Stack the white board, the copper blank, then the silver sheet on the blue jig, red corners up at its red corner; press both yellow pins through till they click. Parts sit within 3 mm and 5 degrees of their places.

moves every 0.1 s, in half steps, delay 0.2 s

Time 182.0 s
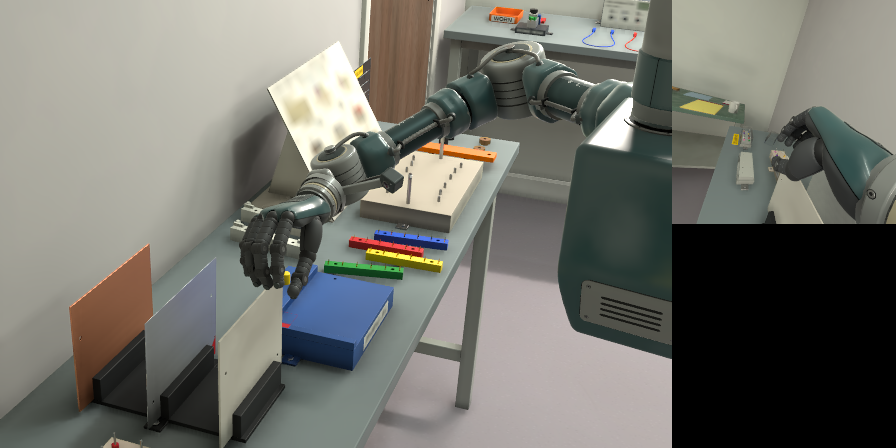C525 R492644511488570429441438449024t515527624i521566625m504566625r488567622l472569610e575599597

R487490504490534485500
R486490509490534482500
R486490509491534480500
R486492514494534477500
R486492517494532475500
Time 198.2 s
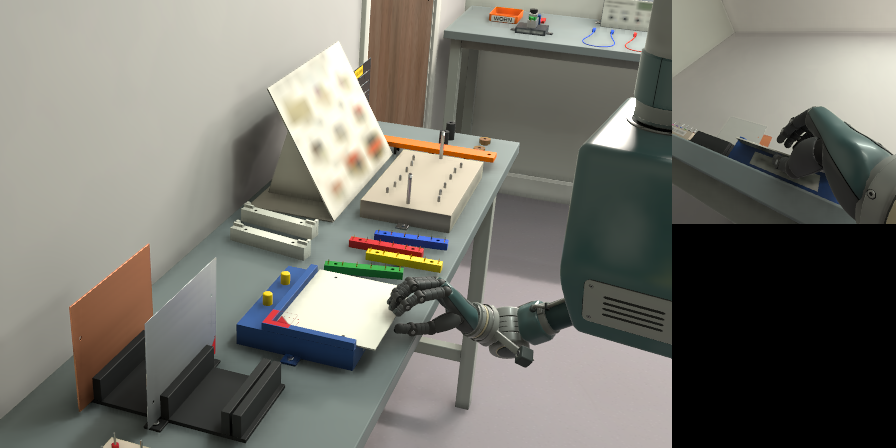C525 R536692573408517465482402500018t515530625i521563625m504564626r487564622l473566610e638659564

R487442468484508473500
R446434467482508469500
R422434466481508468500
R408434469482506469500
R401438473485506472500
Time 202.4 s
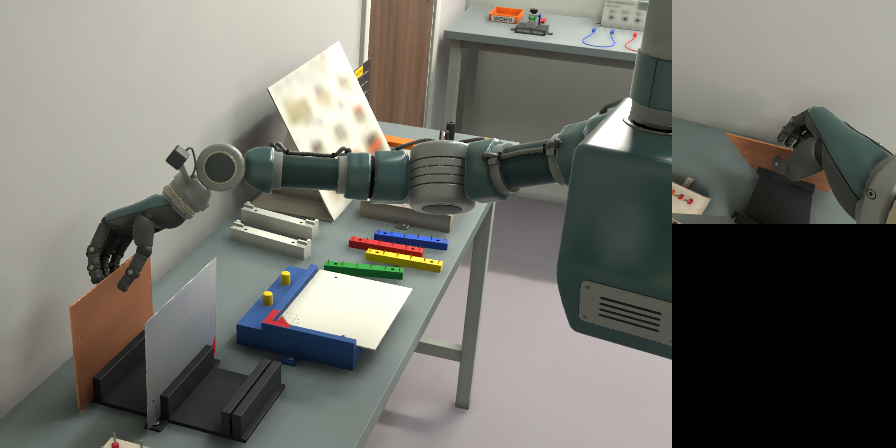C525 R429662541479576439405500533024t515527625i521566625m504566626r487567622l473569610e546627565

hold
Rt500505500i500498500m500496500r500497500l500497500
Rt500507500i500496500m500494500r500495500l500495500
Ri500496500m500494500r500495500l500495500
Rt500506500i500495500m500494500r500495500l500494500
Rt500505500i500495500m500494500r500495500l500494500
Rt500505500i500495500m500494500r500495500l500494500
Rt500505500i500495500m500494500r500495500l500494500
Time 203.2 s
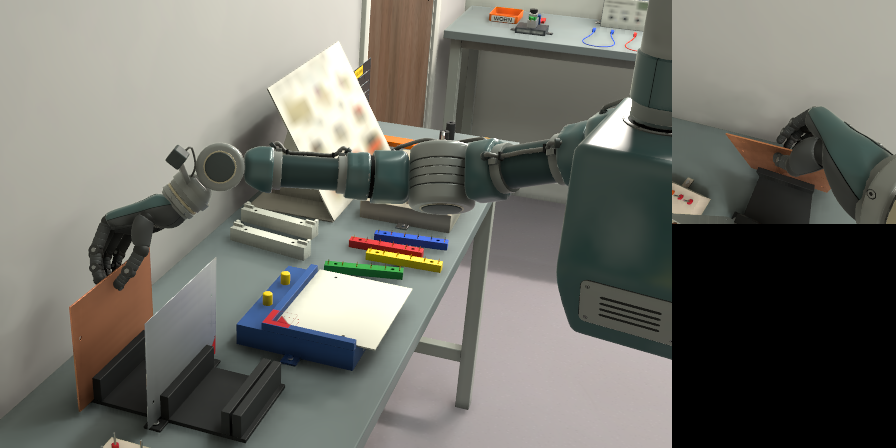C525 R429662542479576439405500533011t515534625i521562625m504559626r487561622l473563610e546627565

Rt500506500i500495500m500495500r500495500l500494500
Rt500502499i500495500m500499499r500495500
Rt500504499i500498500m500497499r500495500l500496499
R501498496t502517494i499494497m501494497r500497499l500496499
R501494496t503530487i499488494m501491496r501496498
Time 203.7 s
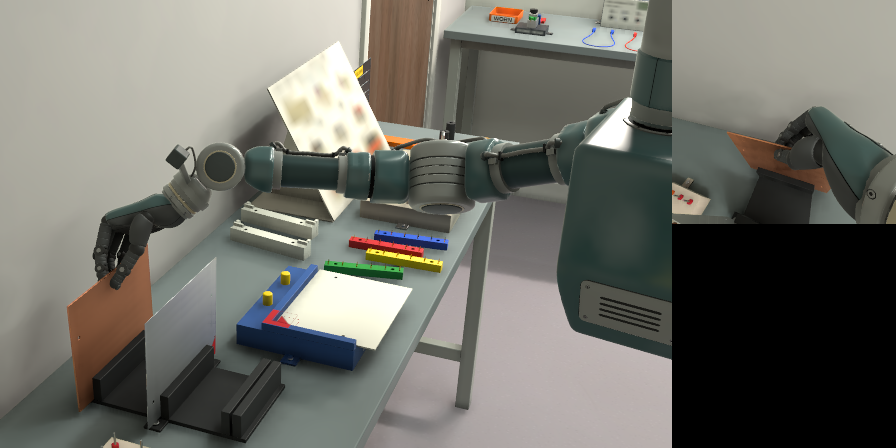C525 R429662542479576439405500533000t515539625i521554626m504554627r487553622l473553610e546627565

R501484496t505537480i499484492m501489494r501494497l501499499
R503458497i499485493l501498499
R503432497r501495498
R507418501503502503500t504536481r501495498l500499500
R513418504504504510500i495485492l501498499e512474531
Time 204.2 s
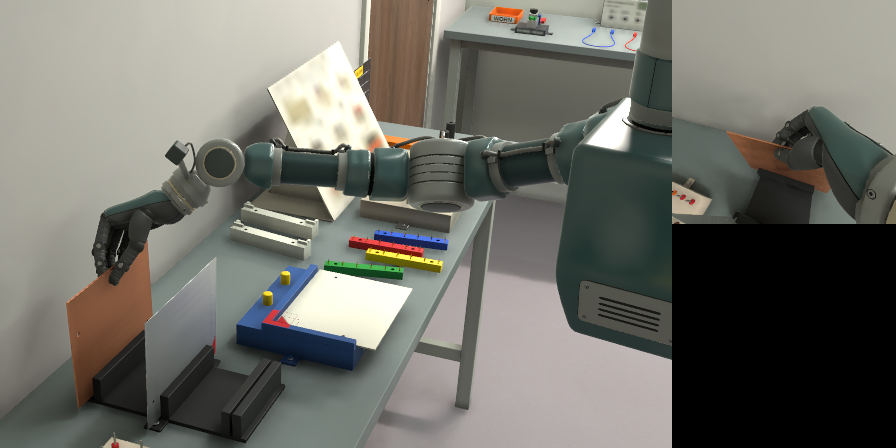C525 R429659541479577439405500532000t515540625i526552625m505552626r487552622l473552609e546626566

R524438515509508520500i495483491l500499500e538494545
R537462525513510529500e557518550
R552482536515510534500i498480491m500489494e576536551
R560488544515508537500e584542548
R569490550516510535500e593544542
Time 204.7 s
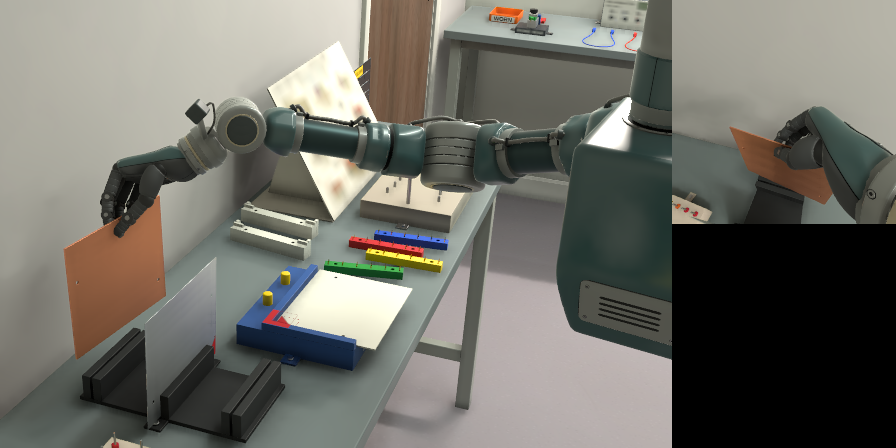C525 R432643544469577444407489536000t517542624i525554625m505552626r488550621l473550609e553623576

R576492554516510535500
R580492558516510535500t502533482i498478490l500499500
R583498561516510535500
R587498562516510535500
R592500561516508535500
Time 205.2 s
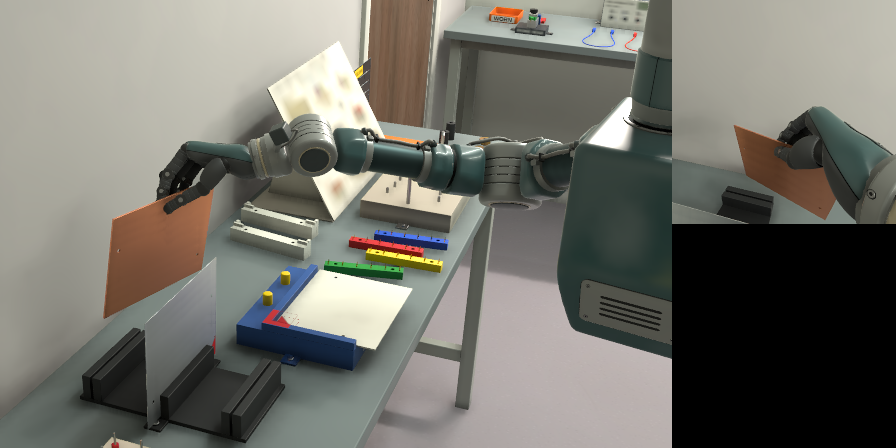C525 R450640560439568460421453540000t517543624i521556626m503551625r488548621l473550609e578635586

R597504558518506536500
R601510553519506535500
R604516545518504534500
R607520534518500534500
R611528521516496532500t500532482i498477488m501490495l500499500
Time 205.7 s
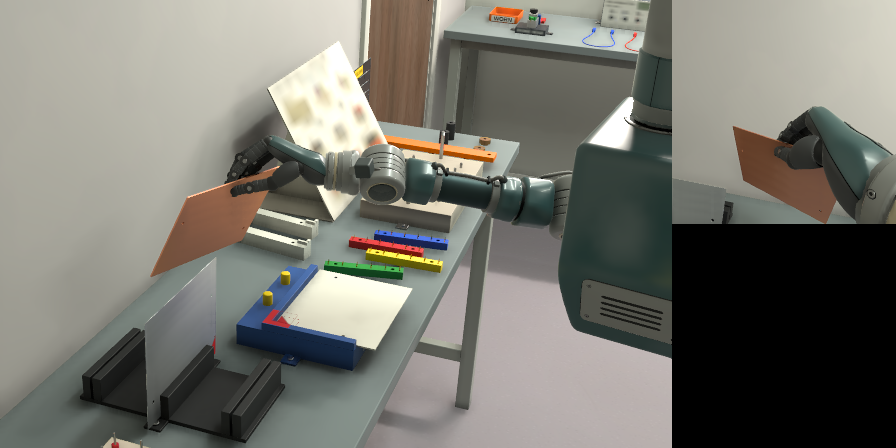C525 R473640577417550475444426536000t517543624i521556626m503551625r488548621l473549609e607647584

R612534511516494529500
R612536499515492528500
R609540491513490527500
R609544485512488522500
R607546484512486520500
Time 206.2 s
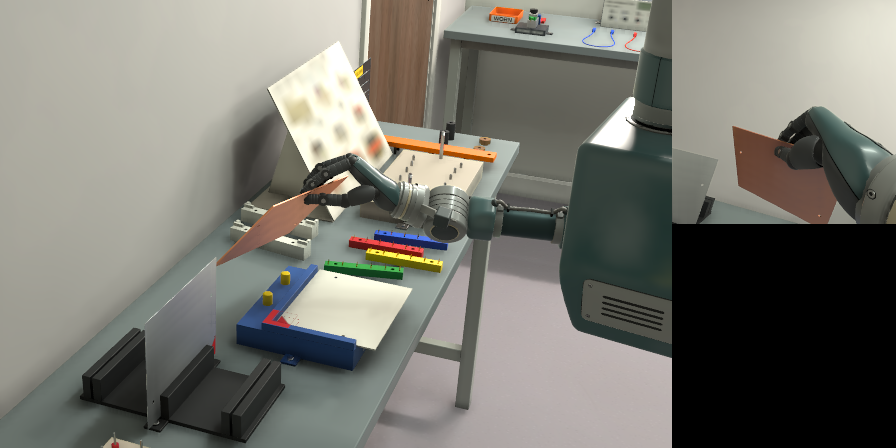C525 R501646582407530478465409522000t517543624i521556626m502551625r488548621l473548609e633651575

R606546483512486520500
R603548480510486518500t499531483i499476488r500499500
R592544480507488515500
R578538483507490513500
R552526489504494510500
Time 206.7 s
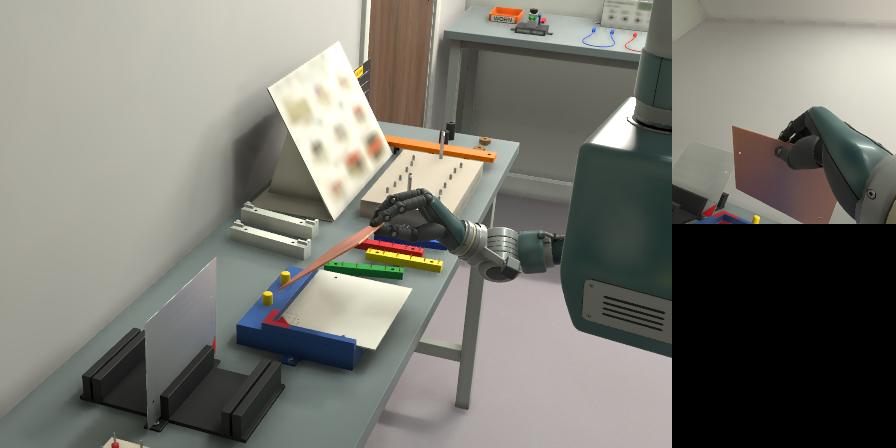C525 R528656578406516469480402509000t517544624i520557626m502551625r488548621l473548609e649647570

R530516495503496506500
R511508497
Rt498531483i500475488m503490494
R501500499
hold
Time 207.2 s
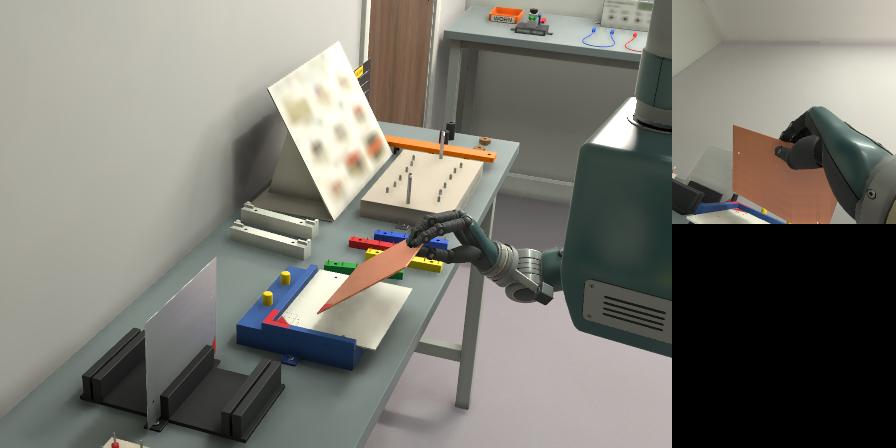C525 R541662575407511465487401504000t516544624i519557626m502551625r488548621l473548609e654646568

Rm500490495
hold
Rt496530484
hold
hold
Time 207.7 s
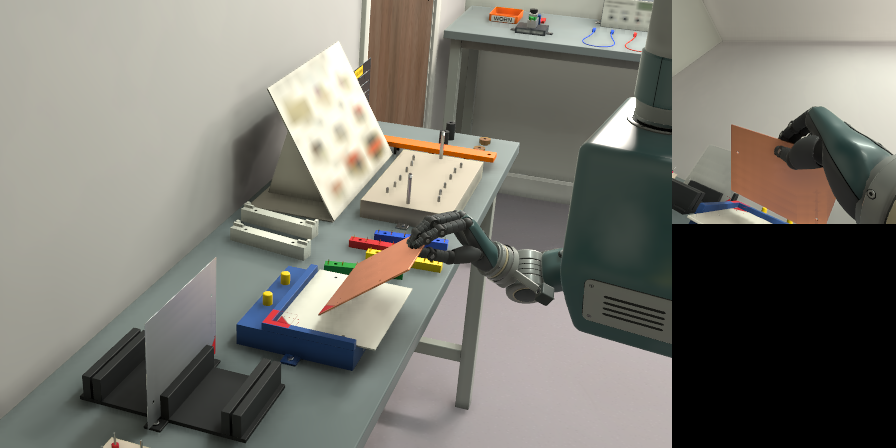C525 R541662575407511465486401505000t517544624i521557626m505551626r488548621l473548609e654646568

R499498499
Rt495530483
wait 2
R491520494500508500500
R484542493500514500500
R487556493499512499500t494530484m500490494
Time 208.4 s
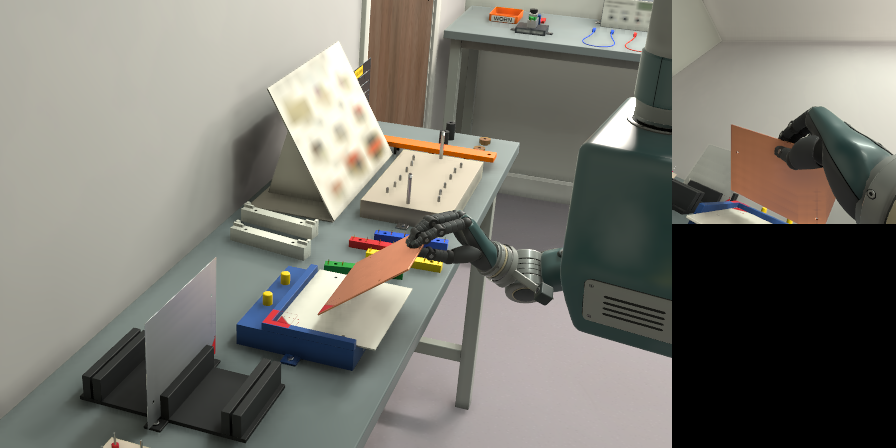C525 R541662576407511465486401505000t517544624i521557626m505551626r488548621l473548609e654646568

R496554496
R500556497501500499500
R500558497
R499556499500500497500
R500556497
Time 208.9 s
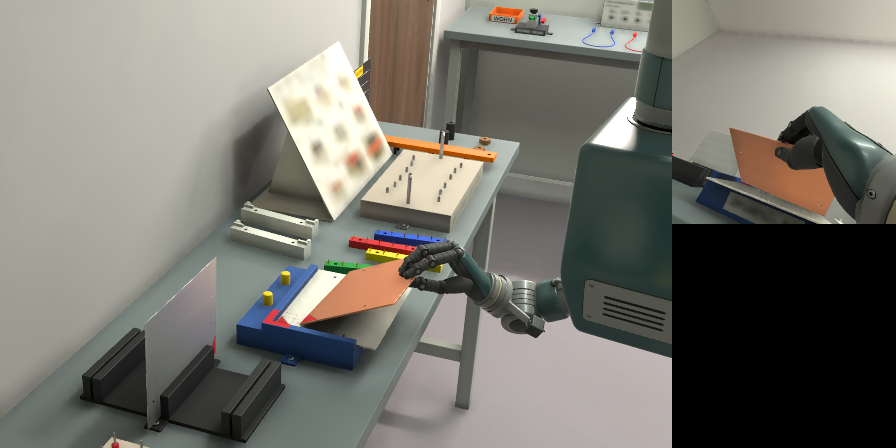C525 R539675575405512471486401506000t516543624i521555626m503552626r487550622l472549609e649653563

R500550497t496533482i498480489r501495498l502499499
R498542493499500499500i498481490
R497530492i498483492l502498499
R496518490
R498508493t500535482i497486493l501498499
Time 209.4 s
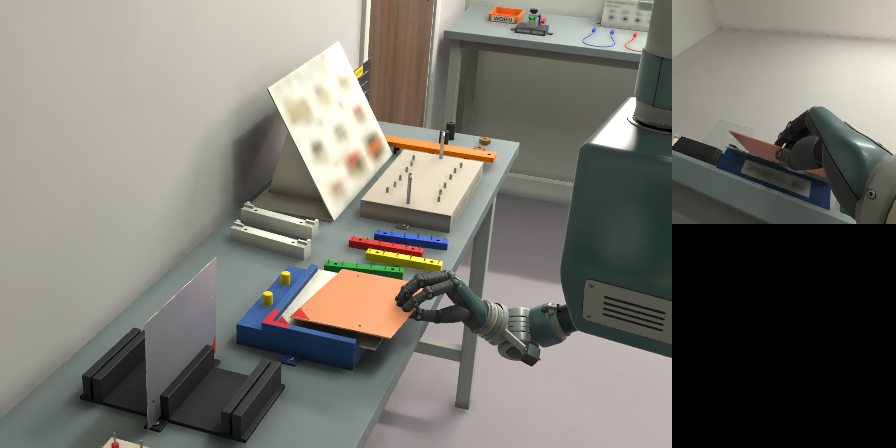C525 R538689574405513471485401506000t513539625i522550624m503552626r487551623l473550609e643659560

hold
R500502497t502536482i497488494m501491496r502493497
hold
R500498497499500499500
Rt503537482
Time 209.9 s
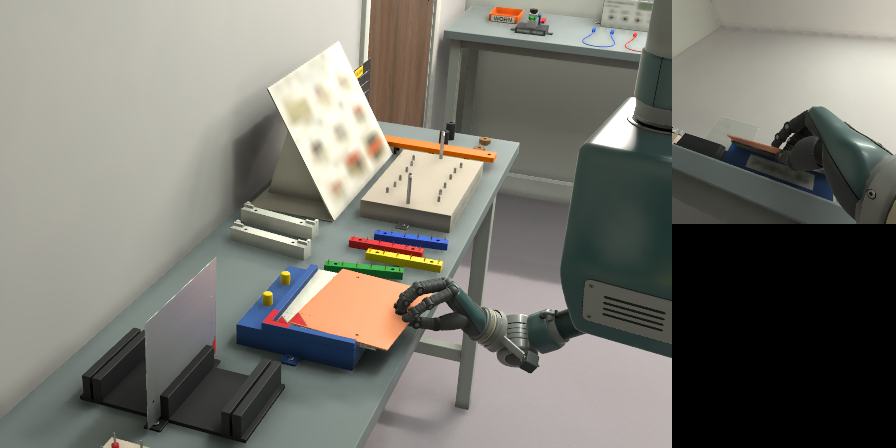C525 R538691574405513471484401506000t511538625i526548623m503551625r487552623l472551609e641660559

hold
Rt504537482i493489494l502497499
R504498496500494500500
R508496494500490500500t505538481
R510498496499488499500
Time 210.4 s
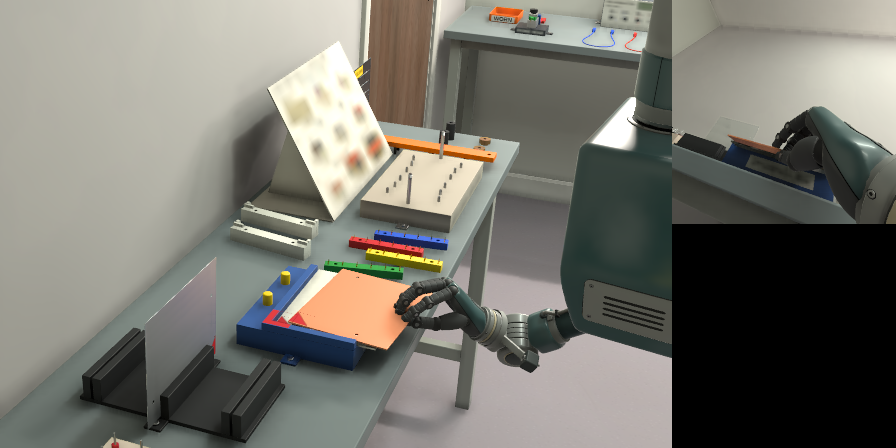C525 R538691573405514471484401506000t511538625i524549623m503551626r488552623l472551609e642660559

R507500496497490500500t507538481
hold
R501500496499496499500
Rt508537481r501493496
hold
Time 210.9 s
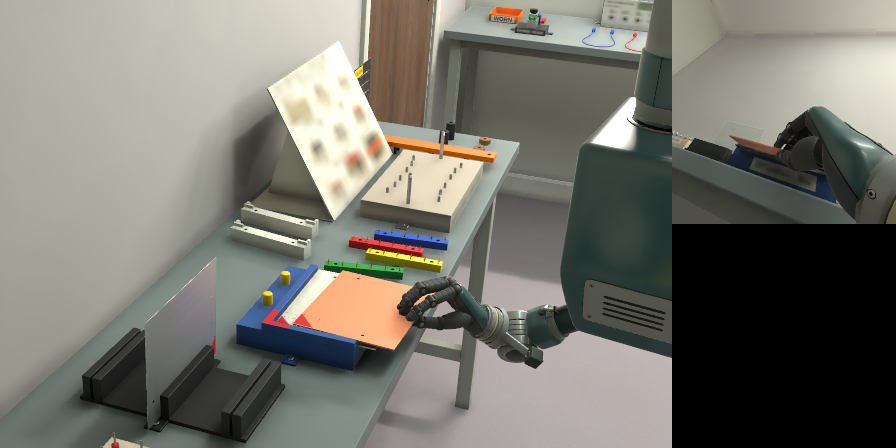C525 R540691573408513464484401505000t511538625i522549623m503551626r488552623l473551609e641659562

hold
R500498497500500500500t504520493i498494497m501496498r500496499l500499499
Rt499500500i500499500m500499500r500500501l499500500
Rt500499500i500501500m500501500r500501500l500501500
Rt500499500i501502500m500502500r500502500l500502500
Rt500500499i501503500m500503500r500503500l500503500
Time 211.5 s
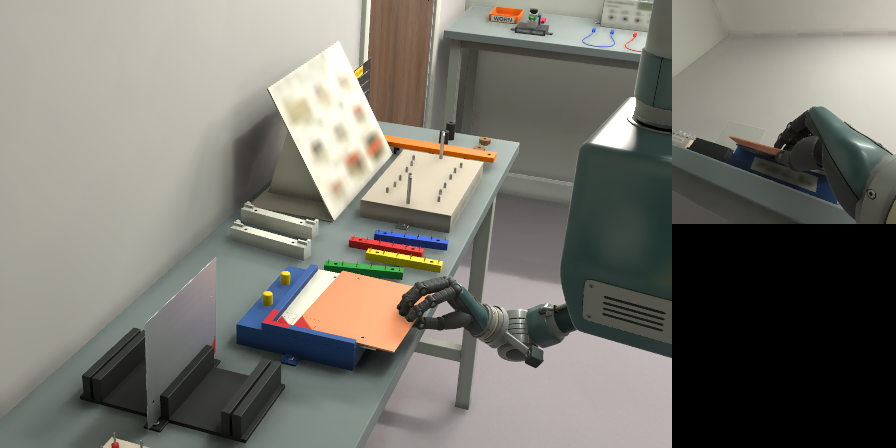C525 R540691573408514464483402504000t510536626i522549624m503551626r487552623l473551609e641659562

Rt500499499i501503500m500503500r501503500l500503500
Rt502494499i500510501m500509500r501507499l499510500
Rt504493499i499511502m500510500r500507499l500508500
Rt504496499m501507499r499508499l500507500
Rt502500500i499503501r499504500l500505500
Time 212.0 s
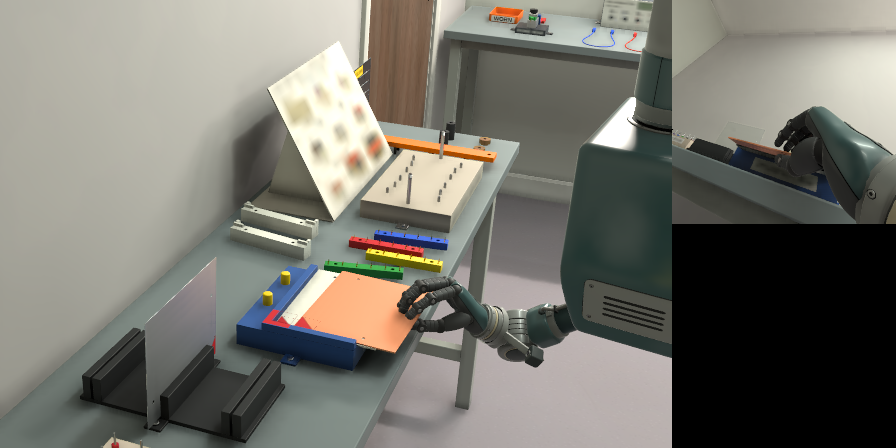C525 R540691572408514464483402505011t511531625i523557624m503559626r488558622l473559609e641659562

Ri499501500
Rt501501500
hold
R500500497
R513498504497500494500
R536496515493500482500
R547488526491500472500
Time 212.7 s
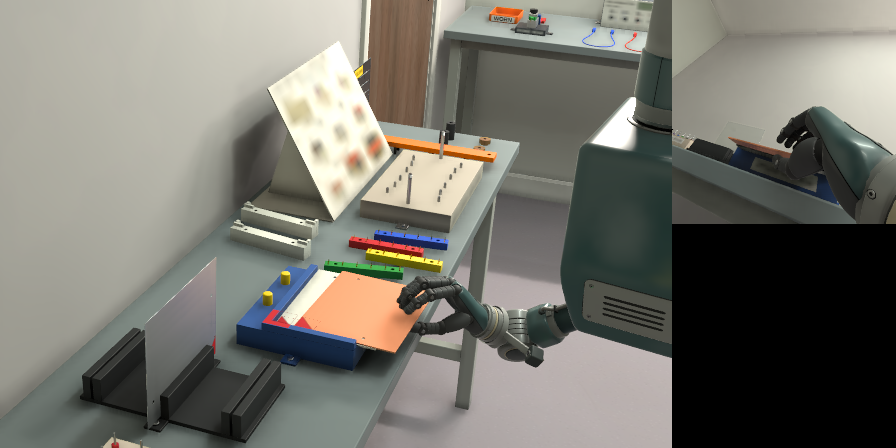C525 R540691573408514464483402505018t515530624i521563625m504563625r487564622l473565609e641659562

R536478532490502468500
R513476527488502472500
R493486513491500478500
R482496502494500486500
R476498499497500489500
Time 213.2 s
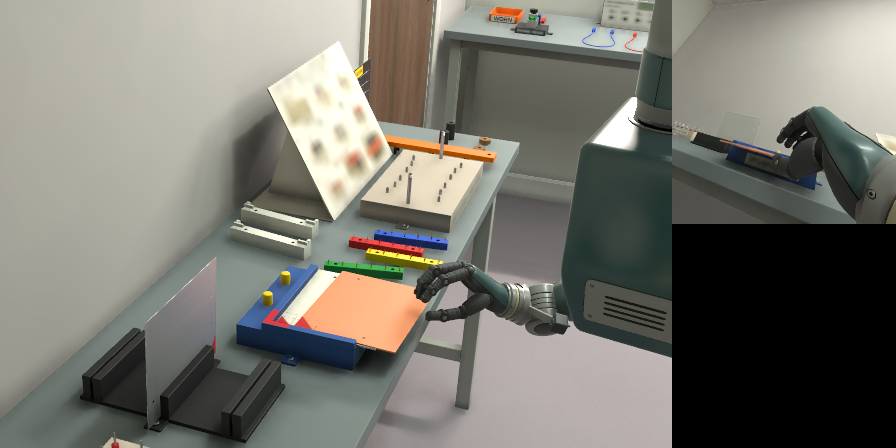C525 R548688579413531462462408513018t515530624i521563625m504563625r487564622l473565609e652647568

R472498498497502492500
R469498498t500501500
R467498496499500496500
R467498499
R472498500500500497500
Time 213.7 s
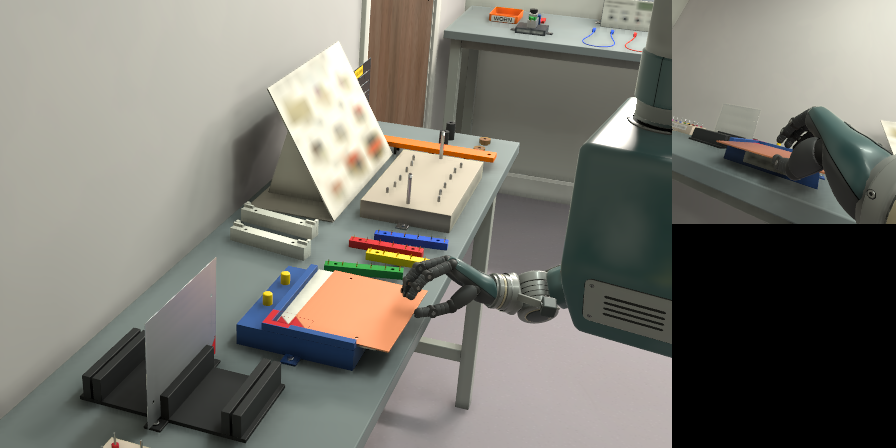C525 R542688579416537461454413517018t515530624i521563625m504563625r487564622l473565609e651645571

R477500498500500497500
R484498499
R491498497t499501501
hold
hold
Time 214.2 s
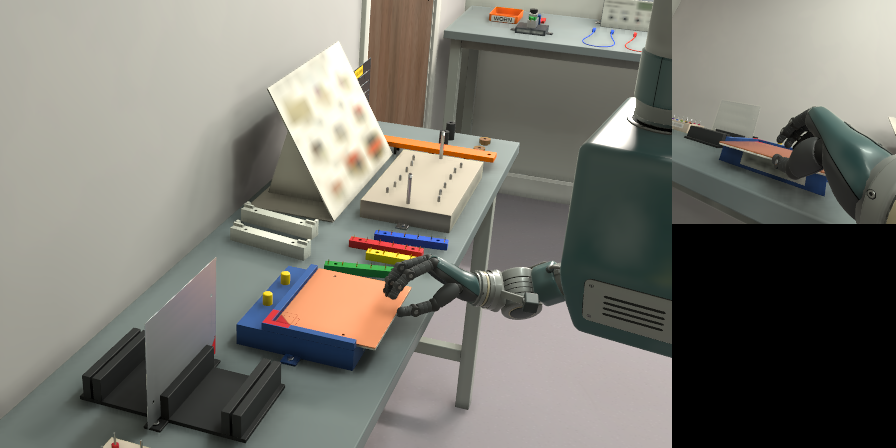C525 R535688580417540461451414517018t516530624i521563625m504563625r487564622l473565609e647646572

hold
Rt498501499
hold
R508494491499502499500t497497499i500503500m500503500r500503500l500503500
R529480478497502494500
R525466463493504487500t498497499
R491452449487506479500t501499500
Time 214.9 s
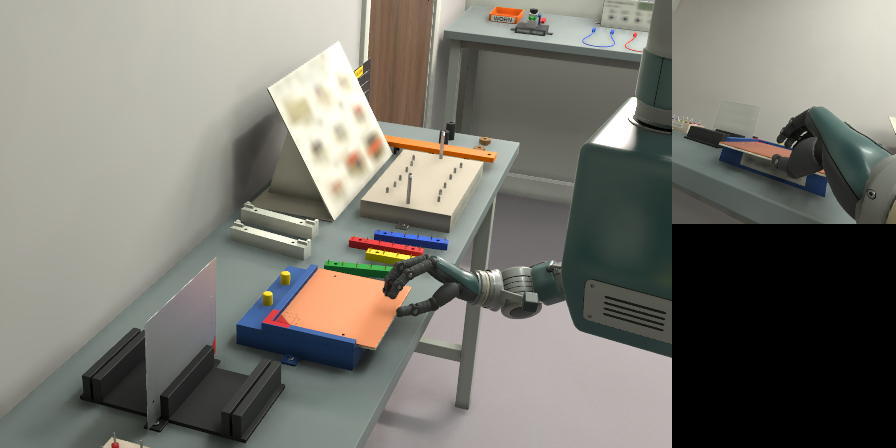C525 R535688579417540461451415517019t515530624i521564625m504564625r487564622l473566609e648646572

R447446443485508475500
R421446443487508473500
R409448448488508475500
R404450452488508478500
R404448455490506479500
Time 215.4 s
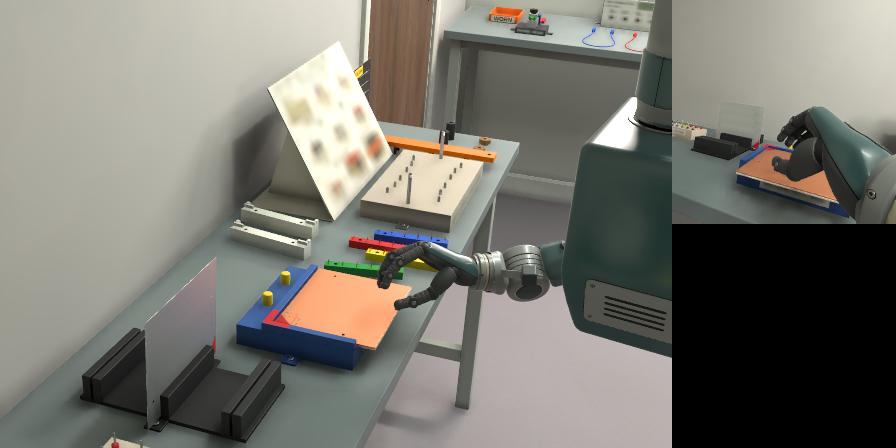C525 R530677568423550461438427528024t514527624i521566625m504566625r487567622l473568609e654639573

R403448456490504479500
R403446459491502478500
R402444461491502478500
R402442464491500478500
R402442464491498475500
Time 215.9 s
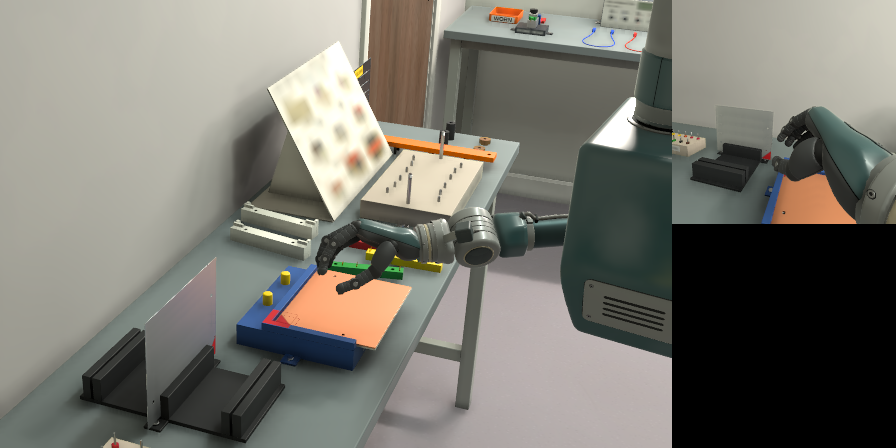C525 R506665556433561458426444537024t515527624i521566625m504566625r487567622l473568609e637646579

R400444465490496473500
R400444465490496470500
R400450465491494469500
R400458465490492468500
R406472468488490466500
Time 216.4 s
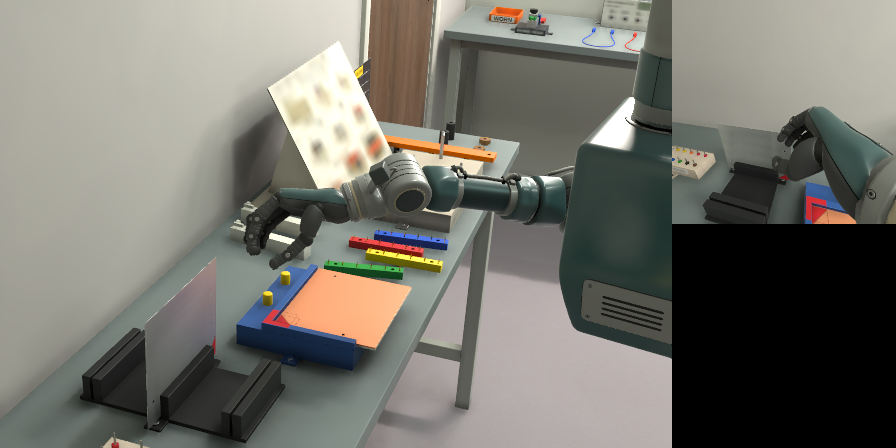C525 R481651547449571451415466540024t515527624i521566625m504566625r487567622l473568609e603644587

R416486469490490468500
R439496474491494475500
R462502482495496485500
R481502490497498492500
hold
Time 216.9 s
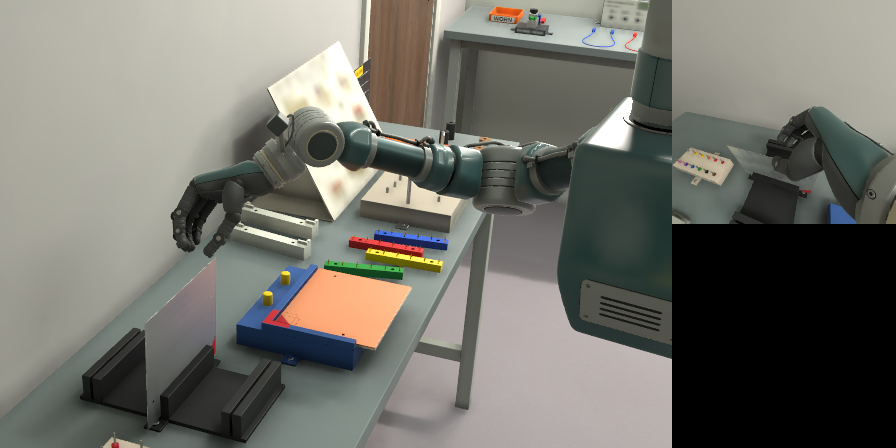C525 R459646539474576441406495534024t515527624i521566625m504566625r487567622l473568609e571634583

R499500496
hold
hold
hold
R495530479501500499500
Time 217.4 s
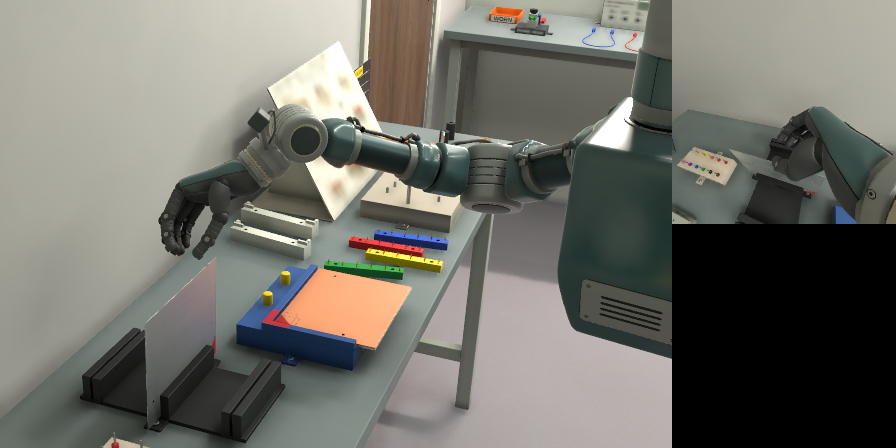C525 R457646538478576439406499533024t515527624i521566625m504566625r487567622l473568609e568633581

R491560463
R492568465
R495552482
R501538493
R503528497
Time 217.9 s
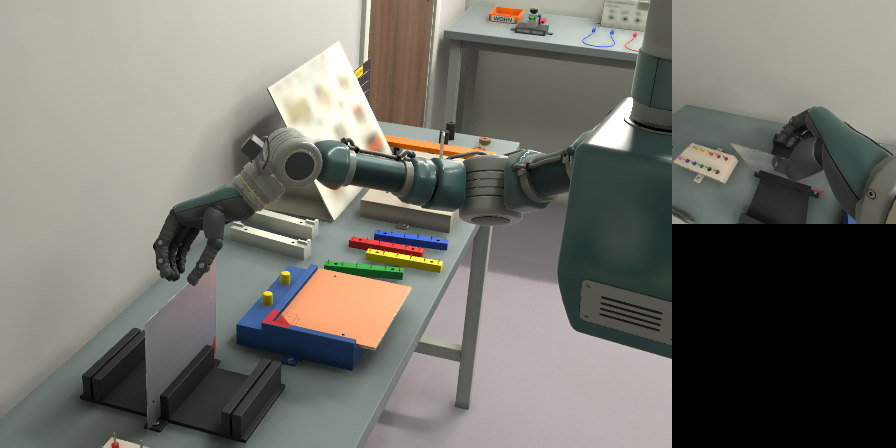C525 R455656533479577439406500533024t515527624i521566625m504566625r487567622l473568609e567638578

R501516499
R500506497
hold
hold
hold
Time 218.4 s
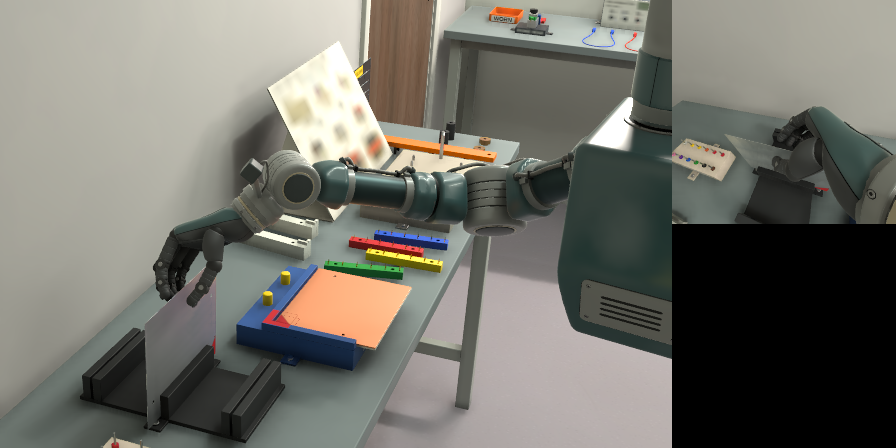C525 R455662532478577440406499533024t515527624i521566625m504566625r487567622l473568609e568640576

hold
Rt500502500i500498500m500498500r500497500l500497500
Rt500505500i500495500m500496500r500494500l500495500
hold
Rt500504500i500495500m500496500r500494500l500495500
Rt500504500i500495500m500496500r500494500l500495500
Rt500504500i500495500m500496500r500494500l500495500
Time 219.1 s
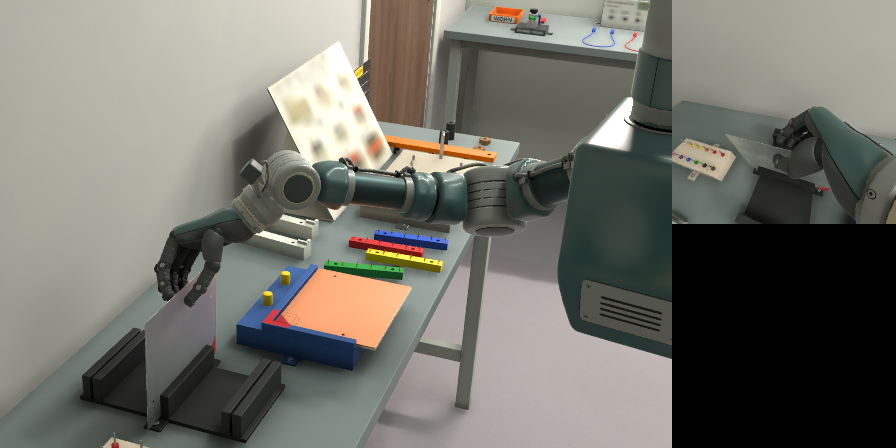C525 R455662532478577440406499533015t515532624i521561625m504563625r487561622l473564609e568640576

Rt500504500i500495500m500496500r500494500l500495500
Rt500504500i500495500m500496500r500495500l500495500
Rt500504500i500494500m500496500l500495500
Rt500504500m500496500
Rt500505500m500496500
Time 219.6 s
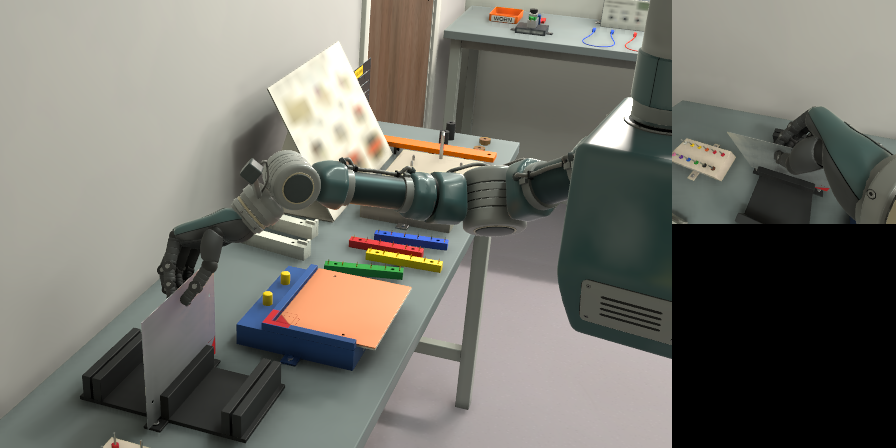C525 R455662532478577440406499533002t515537624i521554626m504556625r487552622l473555609e568640576

Rt500503499i499496499m501500500r500497499l500497500
Rt501511496i499492497m500499499r500495499l500496500
Rt502518492i498487495m500497498r501496498
Rt503522491i499488495r501496499
Rt503523490i499488495m500496498
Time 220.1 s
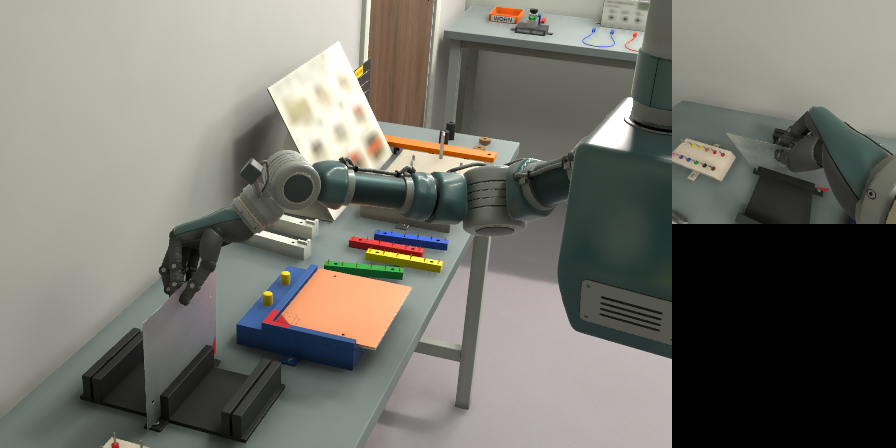C525 R455662532478577440406499533000t515539625i521550625m504553624r487550622l473550609e568640576

Rm500497499r501497499
R500494497t502522491r501496498
R500484497i498489496
R501460496
R503436497501498499500e488468516
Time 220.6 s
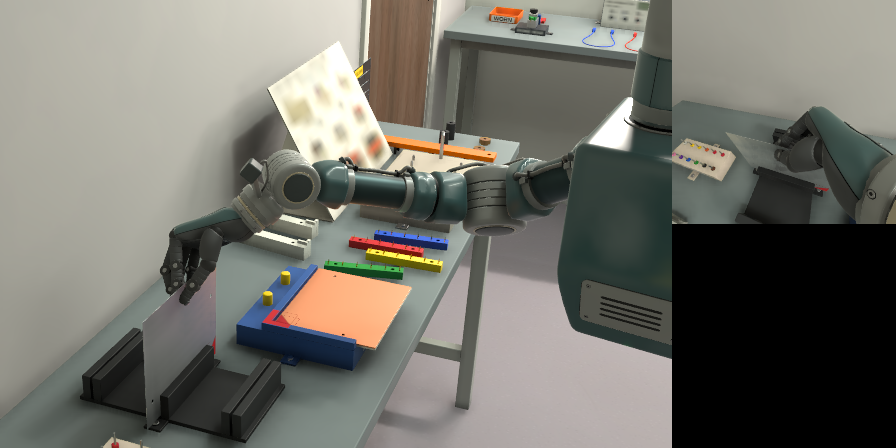C525 R455662532478577440406500533000t515539624i521549625m504550624r487549622l473549609e568640576

R504418499504496499500
R508416500510490498500
R516432501517482497500
R521452504524476495500i500486494r500498499
R526468505528472494500
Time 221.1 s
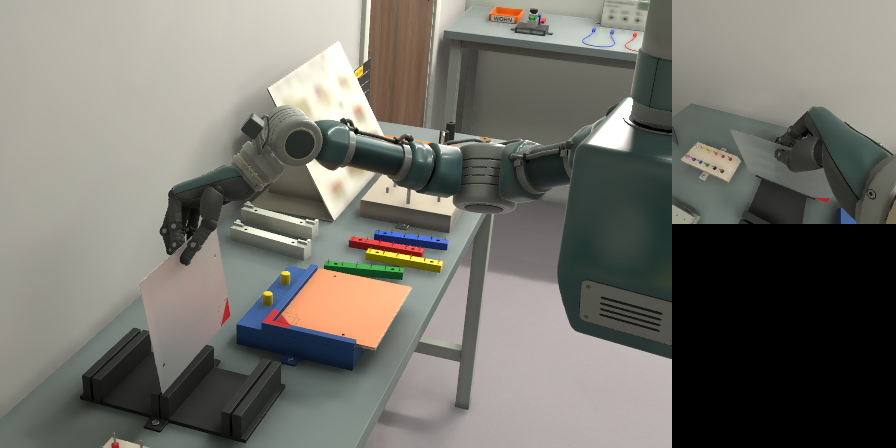C525 R456645533482580442404499528000t515540624i520551626m504550624r487548622l473549609e564633580

R530472507530472492500
R536476509530472492500i494489495r501497499
R538480512528470494500
R540484513527470492500
R540486513527472492500i499485494
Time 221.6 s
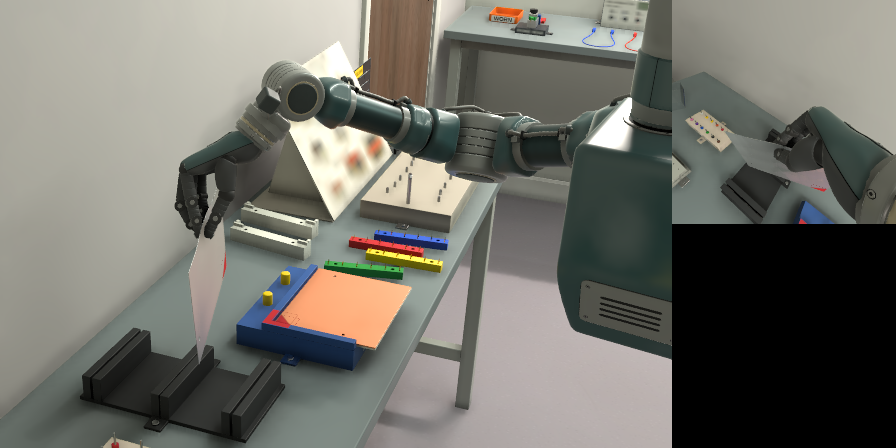C525 R464638536499592461400500504000t516540624i522551626m504551624r487549622l473549609e562622584

R543488513527472492500
R544490515530470492500
R546494516528470491500
R544496518527472492500
R546500519527472492500
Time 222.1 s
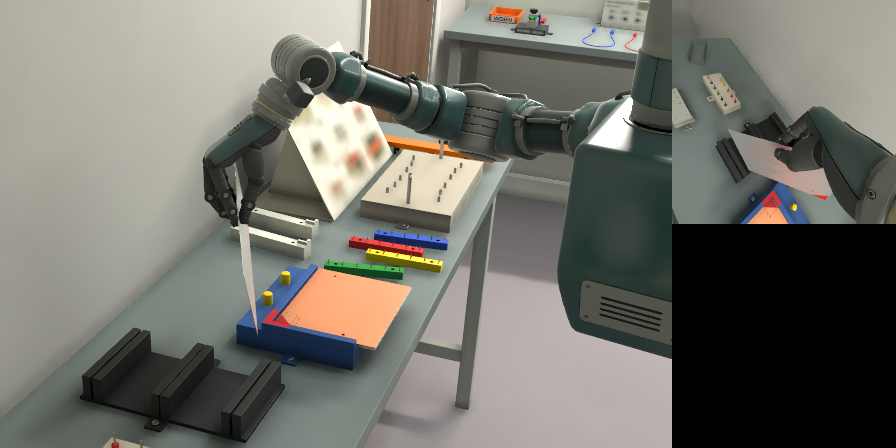C525 R475635542512598486403509479000t516541624i522551626m504551624r487549622l473549609e563614587

R544500518527470492500
R544502518528470491500
R544504518528472491500
R544508518528472491500
R544512520528472491500t500520491m501497498e520486514
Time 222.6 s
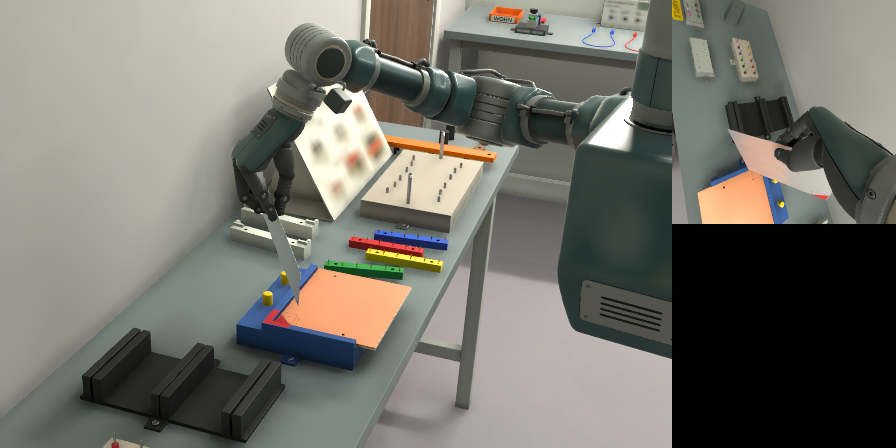C525 R487635548518597514412522458000t516541624i522551626m504551624r487549622l473549609e566609590

R541514521527472492500e520484514
R541516521527472492500
R540520519528472491500
R540520519528472491500
R539522521528472491500
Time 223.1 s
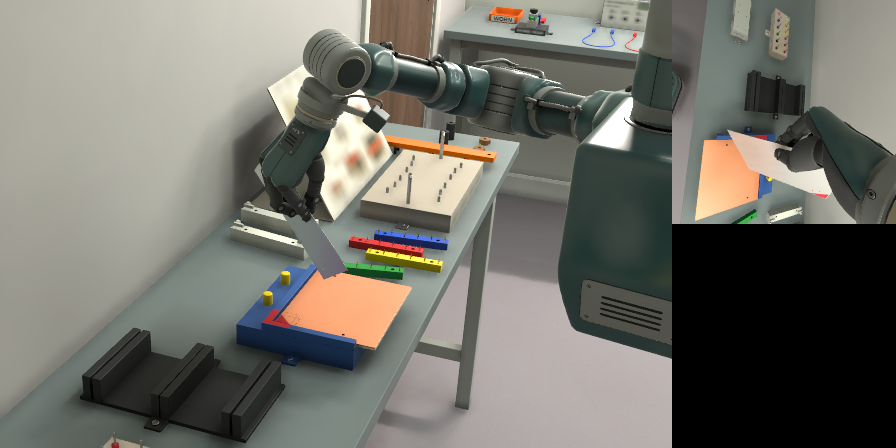C525 R498639555518589541426540445000t516541624i522551626m505551624r487549622l473549609e570606594

R539524521527472490500
R537526519528472488500
R537528516528472488500
R538530518527472490500
R538532518527472490500
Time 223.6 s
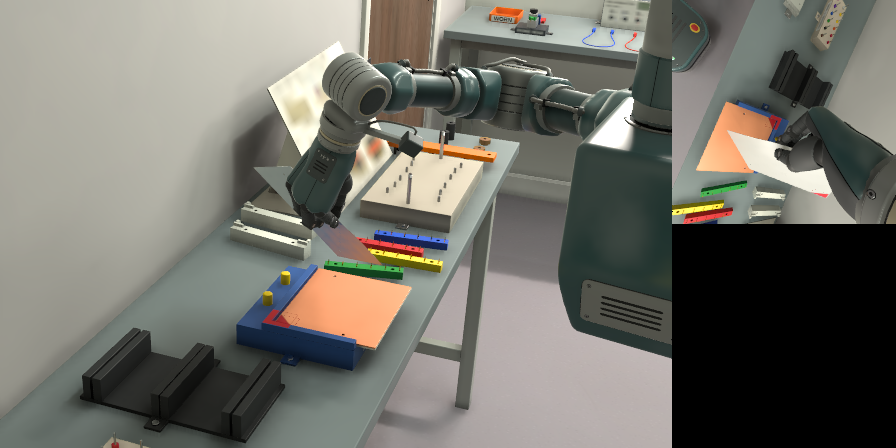C525 R507644562511575565446559441000t516541624i522551626m505551624r487549622l473549609e575605596

R538534518528472488500
R537534516528472488500
R538536515527472487500
R538538515527472487500
R540538513527474487500
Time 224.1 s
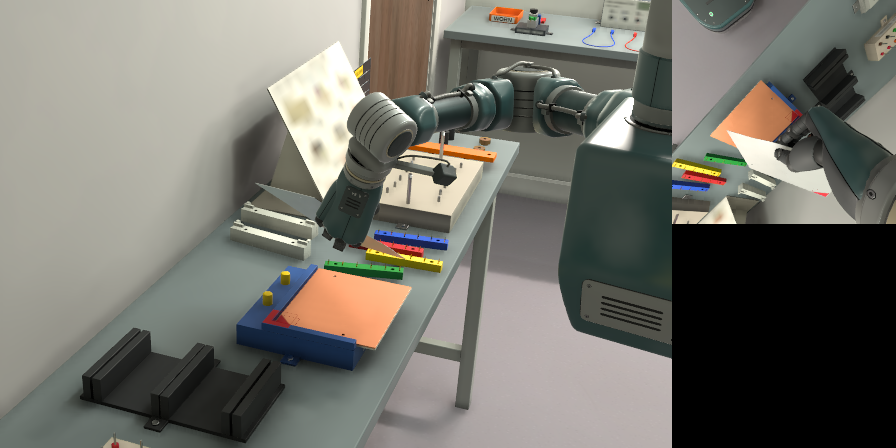C525 R516652568499557582467577446000t516541624i522551626m505551624r487549622l473549609e580606597

R538538512525472488500
R540540511524472487500
R541540509525472485500
R544540506525472485500
R545540505525472485500
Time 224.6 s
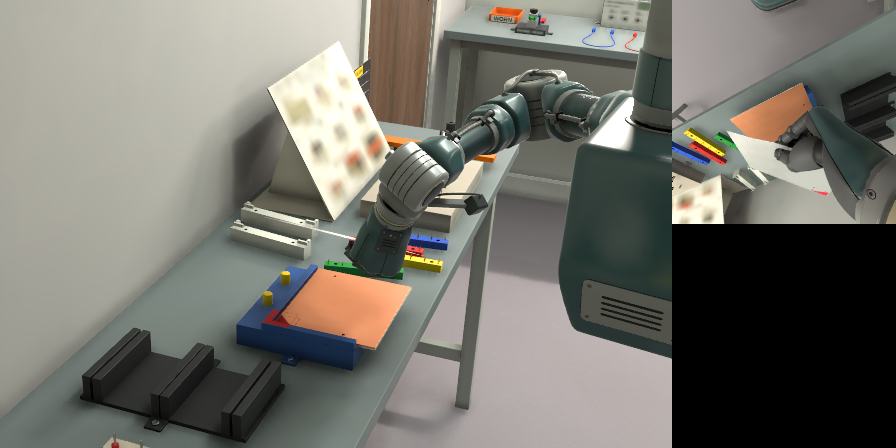C525 R526662573482538591489591459000t516541624i522551626m505551624r487549622l473549609e585609599

R548540502524472487500
R550538501524470487500t499520491i498486494r501496498e521508504
R551536499522470485500
R551532499521472487500
R541524498515478490500
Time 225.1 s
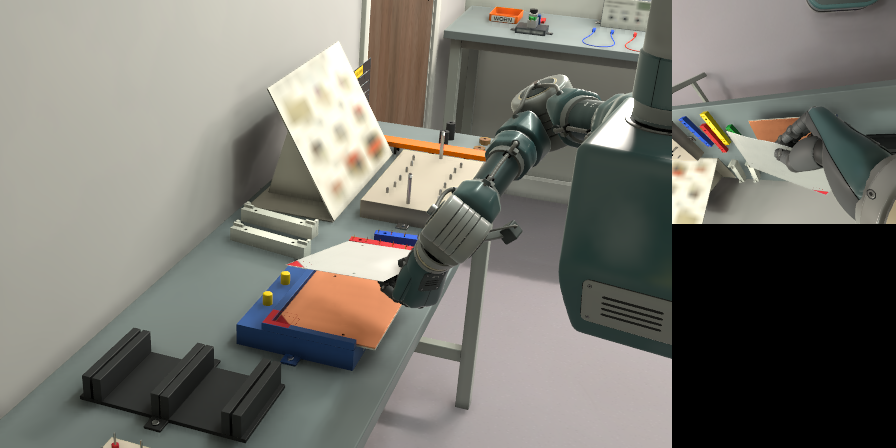C525 R537671574462522590508598480000t516540624i523551626m505551624r487549622l473549609e590612599

R528516497510486493500
R514508497506492494500
hold
hold
hold
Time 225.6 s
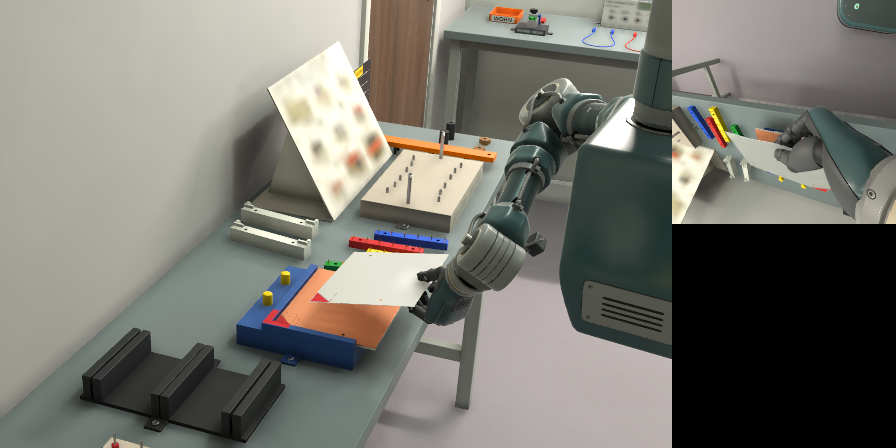C525 R544676574450516585517598491000t516540624i524550626m505551624r487549622l473549609e594614600

R493522496501498499500
R486544495501498496500
R489556495501498496500
R494552494501498496500
R500548494501500496500
